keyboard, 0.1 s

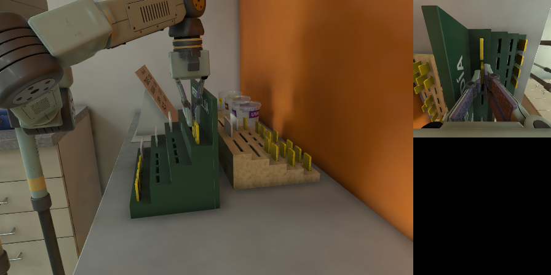R -37 164 685, 2 100 1, -99 2 -16, 4. Base. Camera 359, -1 30 95, 100 4 0

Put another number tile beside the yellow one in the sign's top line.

> z10
